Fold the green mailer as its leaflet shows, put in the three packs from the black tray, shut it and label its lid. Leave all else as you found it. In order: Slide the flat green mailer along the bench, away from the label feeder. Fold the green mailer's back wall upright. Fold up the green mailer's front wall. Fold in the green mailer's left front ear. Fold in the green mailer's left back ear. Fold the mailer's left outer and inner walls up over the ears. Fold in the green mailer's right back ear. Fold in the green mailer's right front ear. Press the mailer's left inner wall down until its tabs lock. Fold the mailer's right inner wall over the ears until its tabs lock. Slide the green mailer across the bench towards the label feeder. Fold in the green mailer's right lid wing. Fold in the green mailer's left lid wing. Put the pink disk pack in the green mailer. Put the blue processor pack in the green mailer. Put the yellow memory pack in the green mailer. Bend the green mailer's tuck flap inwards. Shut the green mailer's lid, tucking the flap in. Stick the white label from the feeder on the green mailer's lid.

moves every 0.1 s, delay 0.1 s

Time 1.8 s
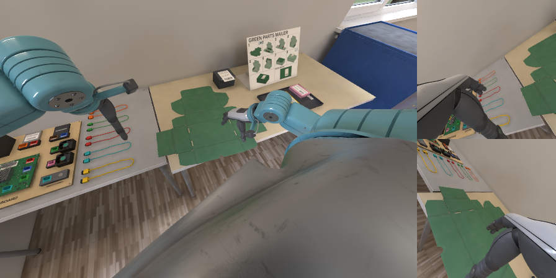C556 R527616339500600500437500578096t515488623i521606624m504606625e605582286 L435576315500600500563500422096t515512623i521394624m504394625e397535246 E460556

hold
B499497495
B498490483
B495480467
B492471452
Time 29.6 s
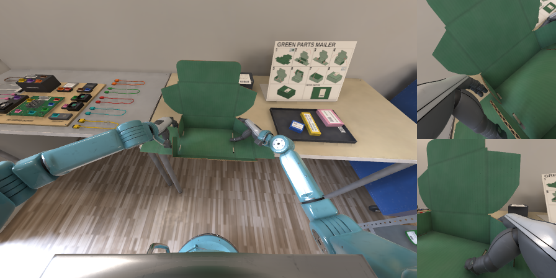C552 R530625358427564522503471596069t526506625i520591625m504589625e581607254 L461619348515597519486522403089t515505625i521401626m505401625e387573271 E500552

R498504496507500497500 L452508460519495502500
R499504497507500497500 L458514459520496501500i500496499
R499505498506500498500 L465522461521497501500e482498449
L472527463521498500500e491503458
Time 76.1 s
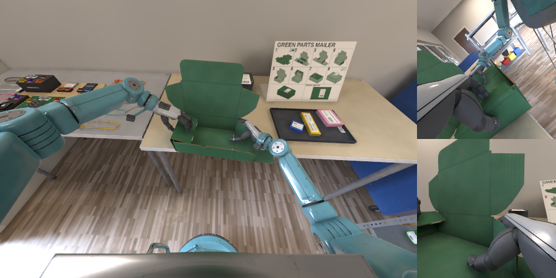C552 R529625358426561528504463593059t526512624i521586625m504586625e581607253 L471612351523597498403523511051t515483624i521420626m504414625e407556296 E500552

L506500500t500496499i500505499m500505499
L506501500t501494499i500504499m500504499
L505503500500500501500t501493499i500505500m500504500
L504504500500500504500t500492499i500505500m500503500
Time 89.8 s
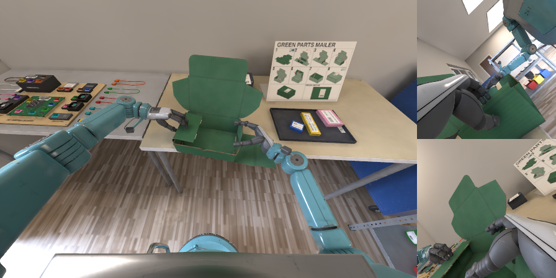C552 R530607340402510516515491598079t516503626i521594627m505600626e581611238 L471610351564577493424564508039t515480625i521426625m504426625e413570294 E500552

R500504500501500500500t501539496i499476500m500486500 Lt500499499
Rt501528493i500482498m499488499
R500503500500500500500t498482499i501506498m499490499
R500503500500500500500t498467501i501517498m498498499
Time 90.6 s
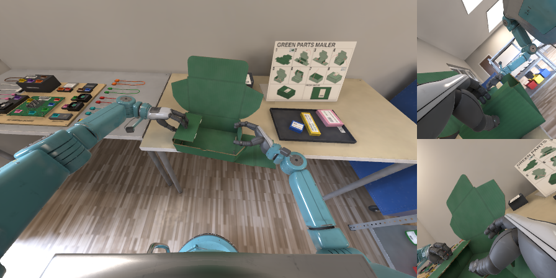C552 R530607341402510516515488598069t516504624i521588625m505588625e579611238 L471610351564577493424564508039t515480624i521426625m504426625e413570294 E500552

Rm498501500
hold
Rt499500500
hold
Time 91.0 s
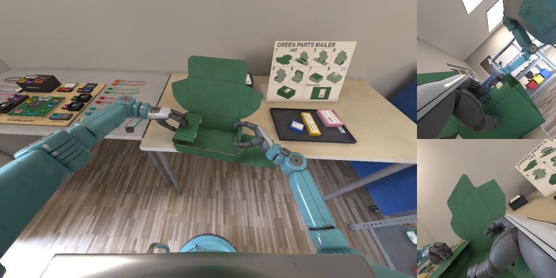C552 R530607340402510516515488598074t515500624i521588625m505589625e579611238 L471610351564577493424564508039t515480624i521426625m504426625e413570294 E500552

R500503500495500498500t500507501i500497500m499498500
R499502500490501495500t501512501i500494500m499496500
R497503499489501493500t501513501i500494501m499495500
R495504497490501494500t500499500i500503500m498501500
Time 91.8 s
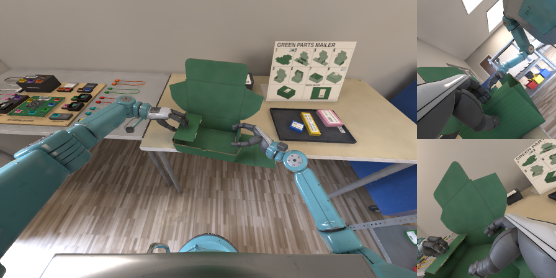C552 R527608338404522516516499599070t515504625i521589626m506591626e586609237 L471610351564577493424564508039t515480624i521426625m504426625e413570294 E500552

R497505493t500491499i500509499m496511499
R497505493t500489499i500508500m495514499
R498504495i500506501m494512499
R499504498i500505500m494508499
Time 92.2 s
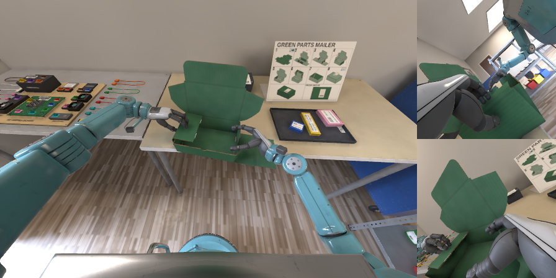C552 R526608336404522516516500599095t515493624i521600626m506606625e586609235 L471610351564577493424564508039t515480624i521426625m504426625e413570294 E500552

Rm494503499
Rm494500500
Rm494499500
Rm494498500
R500506499500499500500m494497500
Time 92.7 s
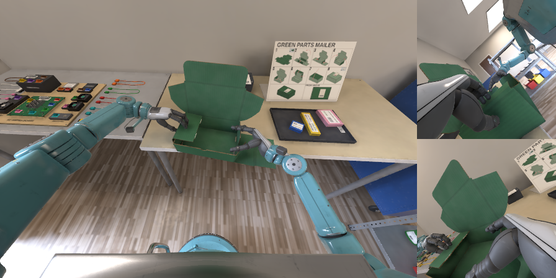C552 R526608336404522516516499599096t515492624i521599626m505607625e586609235 L471610351564577493424564508039t515480624i521426625m504426625e413570294 E500552

R501508499502499500500m494497500
R501509499502499500500m495497500
R501509499502499500500t500503500m497496500
R500509500i500500499m500494501
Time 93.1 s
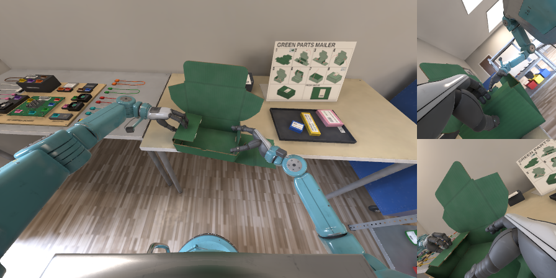C552 R526609336404522516515493599095t518492624i521599626m503605624e586609234 L471610351564577493424564508039t515480624i521426625m504426625e413570294 E500552

R500509500500499501500t496504500i500500499m500493501
R500508501t495504500i500501499m500493501 Lt500499501
Rt494505500i500501498
R500507501500500500500t493505500i500497498m498495500
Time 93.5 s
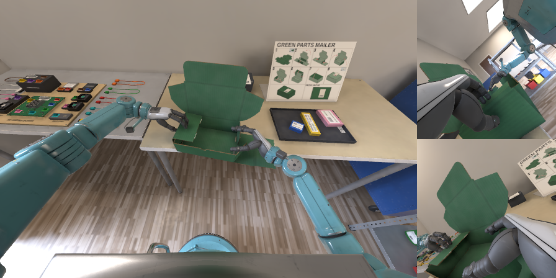C552 R527610336404522516514492599085t522497624i521596627m506599625e586609235 L471610351564577493424564508039t515480625i521426625m504426625e413570294 E500552

R500507502t493505500i500504499m498495500 Lt500499500
R500506502t493504500i500509499m498495500 L501501500
R500506502500499500500m498495500 Lt500499499
Rt493505500i500497500m498498500
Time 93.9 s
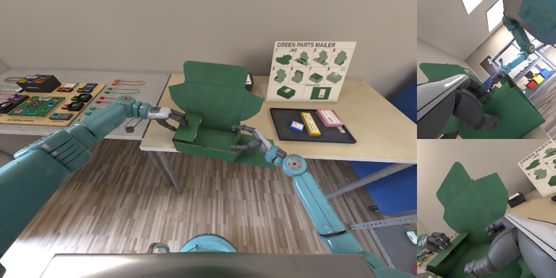C552 R527610337404522516514491599080t522503624i521602625m507594625e586609236 L471610351563577493423564508039t515480625i521426625m504426625e413570294 E500552

Rt494520499i500485503m498494500
Rt496536495i500474502m498488499
Rt497536493i500473500m498485499 Lt501499500
Rt498516496i500482496m498489499
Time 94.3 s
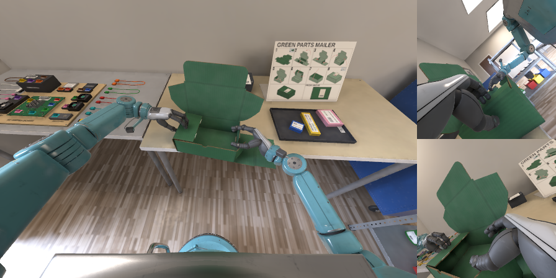C552 R527610337404522516514490599039t519530623i521581628m507586624e586609236 L471610351564577493424564508039t515480624i521426625m504426625e413570294 E500552

Rt498494502i500495497m498498500
Rt497482505i500506499m498502501
Rt497481504i500510501m498504501
Rt497484502i500510501m498504501
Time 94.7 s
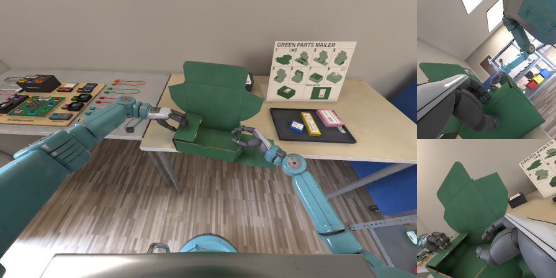C552 R527610337404522516514490599033t519529623i521574625m506582625e586609236 L471610351564577493424564508039t515480624i521426625m504426625e413570294 E500552

Rt497487500i500508500m498504500
Rt496489500i500505500
Rt496491500i500504500m498503500
Rt496492500i500503500 Lt501498500
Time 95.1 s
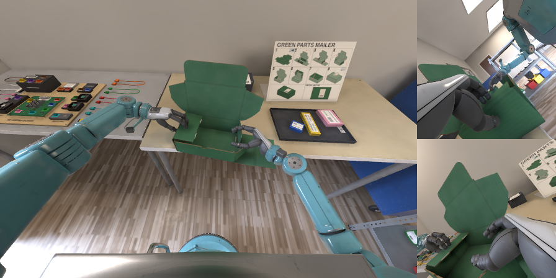C552 R527610337404522516514490599055t519515624i521584626m506586625e586609236 L471610351564577493424564508039t515480624i521426625m504426625e413570294 E500552

Rt497494500i500503500
Rt497495500m498501500
Ri500502500
Rm498501500
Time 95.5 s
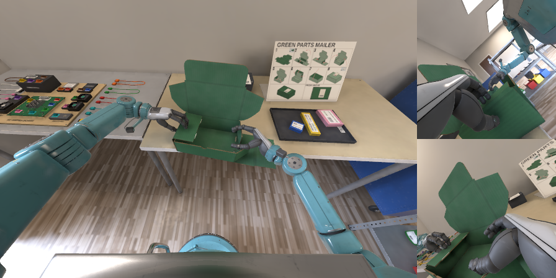C552 R527610337404523516514490599064t518508625i521587626m506588625e586609236 L471610351564577493424564508039t515480625i521426625m504426625e413570294 E500552

Rt497498500
Ri500501500
hold
Rt497499500
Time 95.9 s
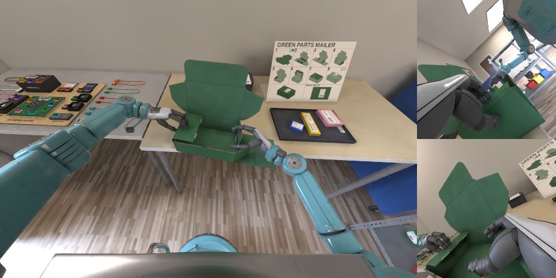C552 R527610337404523516514490599067t518507625i521588626m506588625e586609236 L471610351564577493424564508039t515480625i521426625m504426625e413570294 E500552

hold
Rt497505500i500496500m498497501 Lt502499499
Rt498508500i500494500m498496500
R500506501t498511499i500491500m498493500
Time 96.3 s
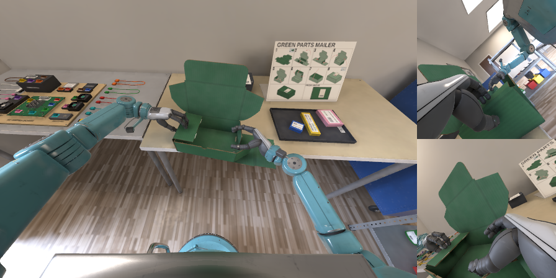C552 R527610337404523516514490599060t518510625i521585626m506586625e586609236 L471610351564577493424564508039t516480624i521426625m504426625e413570294 E500552

hold
Rt498508499i500493499m498493500 Lt500499500
hold
Rt498502500i500498500m498496500 Lt500499501
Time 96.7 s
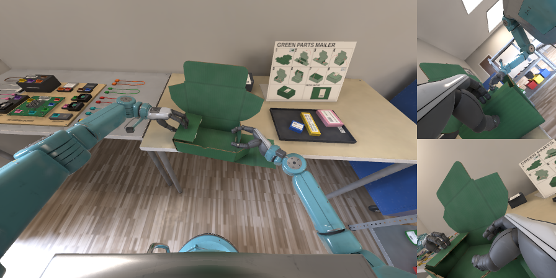C552 R527610338404523516514489598043t517520624i521576625m506580625e586609236 L471610351564577493424564508039t516480624i521426625m504426625e413570294 E500552

Rt498499500i500501500m498498500
Rt498497500m498499500
Rt498497500i500502500 Lt499499500
Rt498497500
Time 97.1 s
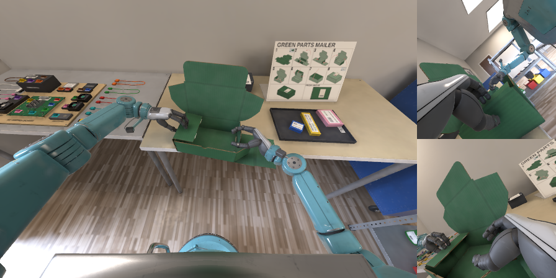C552 R527610338404523516514489598045t517518624i521577625m506580625e586609236 L471610351564577493424564508039t516480625i521426625m504426625e413570294 E500552

Rm498500500
Rt498498500i500501500
hold
Rt499503500i500498500m498496500
R500506500498499501500t499506500i500496500m498495500 L502501500500500503500
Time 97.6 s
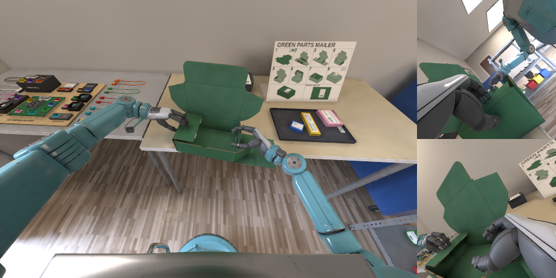C552 R527610338404523516514489598048t517516624i521578625m506580625e586609236 L471610351563577493423564508039t515480625i521426625m504426625e413570294 E500552

Rt499508499i500496500m498493499 L504502500501500506500
R501506500498498501500 L505503500501500509500
R501506500498498501500m498496500 L506503500501500512500
Rt499500500i500501500 L507504500501500515500
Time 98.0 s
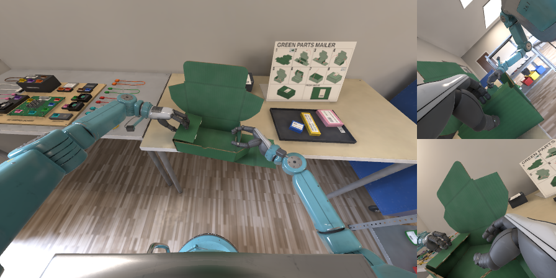C552 R527610338404522514512489599036t517524624i521574625m506576625e586609237 L472611351555583494417556509040t515480625i521426625m504426625e410568293 E500552

Rt498498500m498499500 L507505500501500515500
Rt498497501i500502500 L504504500501500509500
Rt498497501
Rm498499500 L501502500500500501500
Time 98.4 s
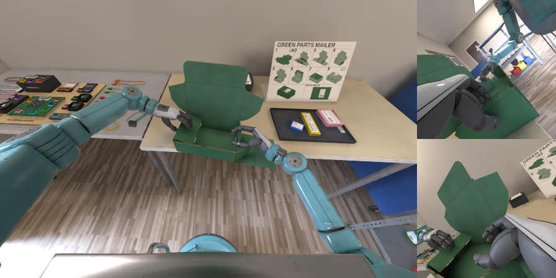C552 R527610338404522514512489599039t516522624i521576625m506576625e586609237 L473612351541591496409541510040t515481625i521426625m504426625e409565294 E500552

Rt499498500i500501500 Lt500497499
hold
R500505500497500501500i500501500 Lm500501500
R500503500492501501500
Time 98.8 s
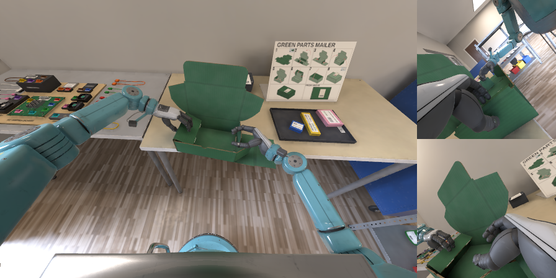C552 R528610338404522514512489599041t516520624i521577625m506576625e587609237 L474612351540592496409540510040t515481624i521426625m504425625e409565294 E500552

R499501501488502500500m499500500 Lt501497500
R499501500490502500500t499498500i500501500m499501500
R499503498t500496500m499502500 Lt501496500
R498504496496501500500t500490500i500507500m499508500
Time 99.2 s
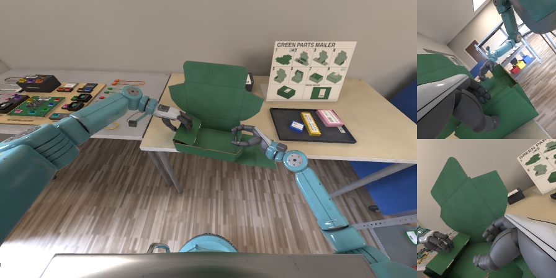C552 R527609338404525514514499599043t515519624i521578625m506577625e589608238 L474612351540592496409540510040t515481624i521426625m504426625e409565294 E500552

R498503495t500496500i500502500m498503500
R498503495497501500500t500493500i500506500m498507500
R499503495498501500500t500497500i500502500m498503500
R499504495498501499500t500492500i500507500m497508500 Lt501496500
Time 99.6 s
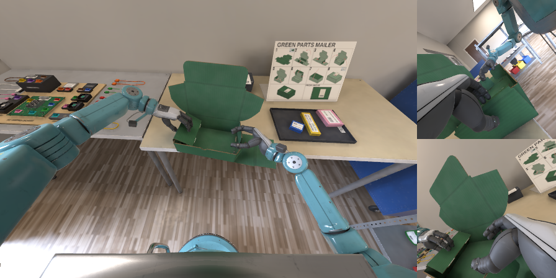C552 R527609336405526515516501599058t515511624i521583625m507585625e589608236 L473612351540592496409540510040t515480624i521426625m504426625e409565294 E500552

R499504496499500499500t500489500i500511500m496513500
R499505498501499499500m496512500
R500507499504499499500t500494500m495508500 Lm500502500
R501509499506498500500t499496500
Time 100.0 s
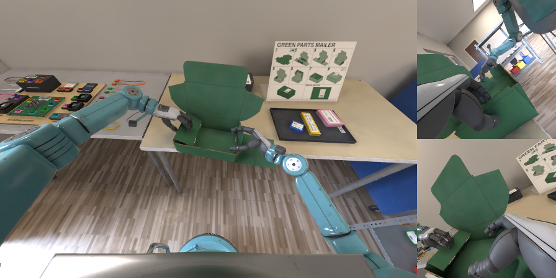C552 R526609335405528515515498599080t516501625i521594625m505598625e589608235 L474612351540592496409540510039t515479625i521426625m504426625e409565294 E500552

R501510498505498500500t498501500i500498500m498498500e508497500
R501510499503498500500m500496500e506498500
R501507501501499500500t497503499i500495500m500492500
R500506502500499501500t498503499m499495500 Lt501497500m500501499
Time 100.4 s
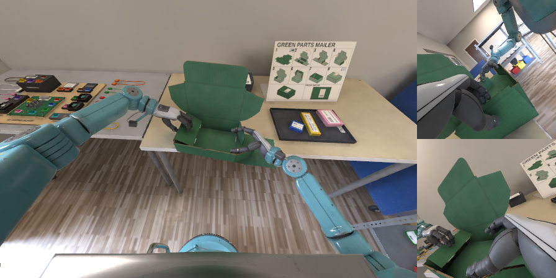C552 R527611335405528516513489599079t516501625i521592625m506597625e591607235 L474612351540592496409540510039t515479625i521426625m504426625e409565294 E500552

R500505502500499501500t499504500i500495500m498495500
R500504502t499505500m498495500
R500504502t500506500i500495500m497495500
R500504503m498495500
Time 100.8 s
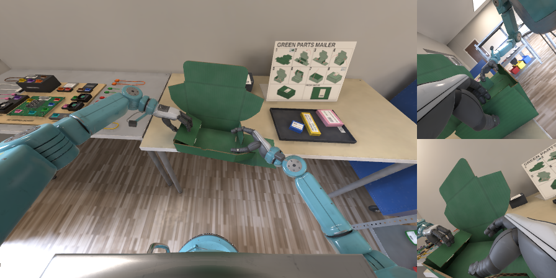C552 R527611336405528516513487598067t515506624i521587625m507590625e591607236 L474612351540592496409540510038t515479625i521426625m504426624e409565294 E500552

Rm498495500 Lt500498500
Rt500502500i500498500m498500500 Lt500498499
R500504501498500501500t500506500i500496500m498499500
Rt500507500i500496500m498498500
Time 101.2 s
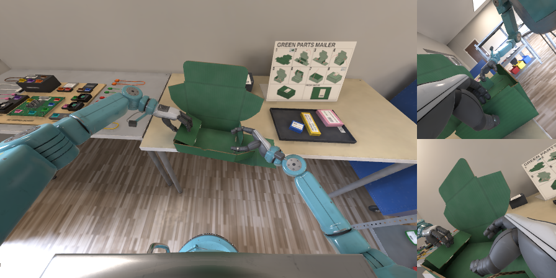C552 R527611336405528516513487598060t516510624i521583625m507587625e591607236 L474612351540592496409540510038t516479624i521426625m504426624e409565294 E500552

Lt500498500
Rt500501500i500501500m497497500
Rt500498500
R499503500497500502500t499497500 L500500501500500499500t500498500
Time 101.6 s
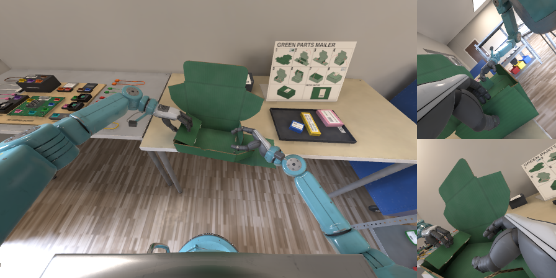C552 R527611336405528516513487598052t516515624i521581625m506584625e591607236 L474612351540592496409540510039t515480624i521426625m504426624e409565294 E500552

R499500501491501504500i500501500 L499499501499500495500m499500501
R497497501484502507500t500498500i500501500m498500500 L498499500499500491500
R496496502481503507500t500498500 L498499500499500489500
R496496502483503506500i500501500 L498498500499499489500
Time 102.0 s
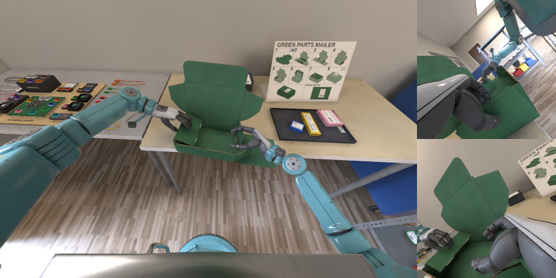C552 R526609337404524515516500599055t515513624i521582625m506583625e590607237 L473611351548588495413548509039t515480625i521426625m503426625e409568293 E500552

R497499501489502504500t500497500i500503500m498502500 L498498500499499489500m501500500
R498502499t500497500 L498498500499500490500t500499499
R498504496498500502500t500491500i500508500m498507500 L499499500499500494500
R498504494t500497500i500502500m498502500
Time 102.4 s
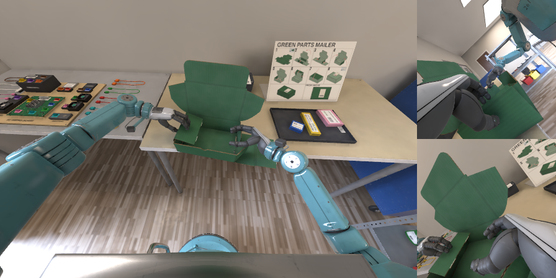C552 R525607337404522515518512598060t515509624i521585625m506585625e589608237 L473610350561579494421561508039t515480624i521426625m504426625e411571292 E500552

R498504494499499502500t500493500i500506500m498506500
R498504494500499501500t500490500i500509500m497511500
R499503496499500501500t500489500i500510500m497513500 Lt500499500
R500503498m496510500 Lt500499501
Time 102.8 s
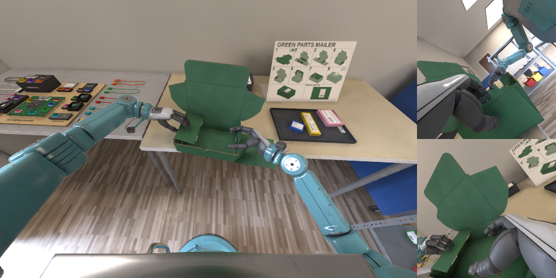C552 R524607334403521515517510598083t515499624i521595625m506598625e589608235 L473610350561579494421561508039t515480624i521426625m504426625e411571292 E500552

Rt500498500m495505500
hold
Rm495499500
Rm495498500
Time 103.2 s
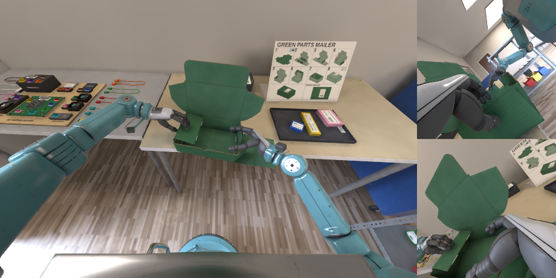C552 R524607334403521515518510598092t515495624i521599625m505605625e589608235 L473610350561579494421561508039t515480625i521426625m504426625e411571292 E500552

R500504499499498501500t500502500i500499500m497497500
R503506498501493500500m499494500
R506508497504490500500t500501500i500499500m500499500
R506509497506491500500t500505501i500496501m499498501
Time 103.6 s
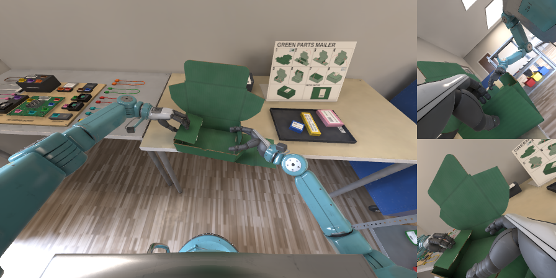C552 R525608334403521510512506599088t515496624i521598625m505601625e594606237 L473610350561579494421561508039t515480625i521426625m504426625e411571292 E500552

R503509498507495501500t500499500i500499500m498496501
R501508499506497501500t500499500i500501500 Lt500498499
R501508499505498500500t498501499i500499499
R501508499503499500500t496500500i500500499m498500500
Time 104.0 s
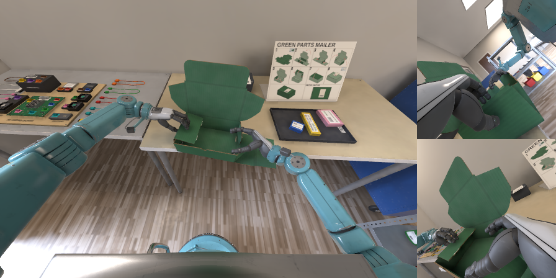C552 R526610333402520505504495600086t520497625i521597626m506598626e592606237 L473610350561579494421561508039t515480624i521426625m504426625e411571292 E500552

Rt494505501i500497501m498499500 Lm500500499
R500506501500499501500t495507501i500495501m498497500 L501501501
R500505502500499501500
R500505503
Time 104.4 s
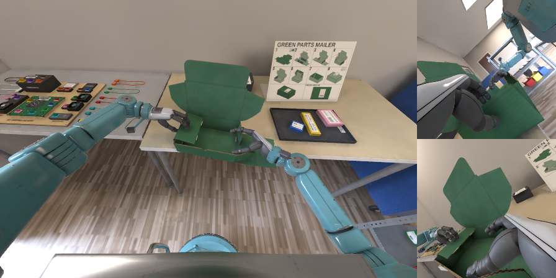C552 R527610333402521505503491600076t516503626i521592626m507597625e591607238 L473610350561579494421561508039t515480624i521426625m504426624e411571292 E500552

R500504503499500501500
R500504503499500501500i500499500m497499500
R500504504 Lt501499500
R501505504t500501500m497499500
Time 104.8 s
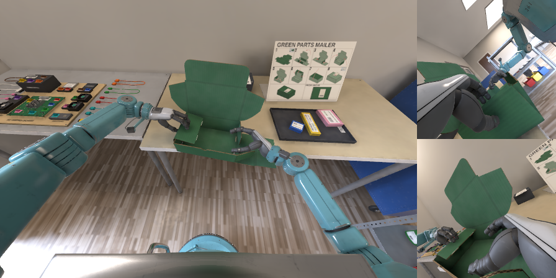C552 R526610334402521506504489599072t516505626i521590626m507594626e590607238 L473610350561579494421561508039t515480624i521426625m504426624e411571292 E500552

R501505504i500499500
hold
hold
R500504501t499501500m497500500
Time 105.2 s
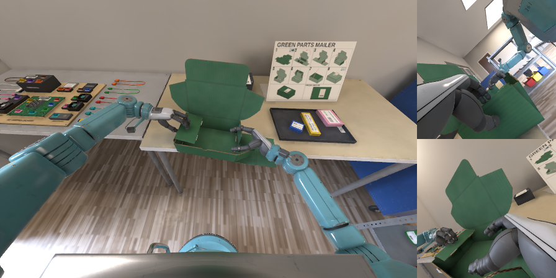C552 R527610335402521506504489599070t516506626i521589626m507593626e590607239 L473610350561579494421561508039t516480624i521426625m504426624e411571292 E500552

R500497501t500504500i500497500m497498500
R500490501t500505500 Lt499498501
R501487500498502502500t500504499
R502487498498505503500t499492499i500506500m499501500
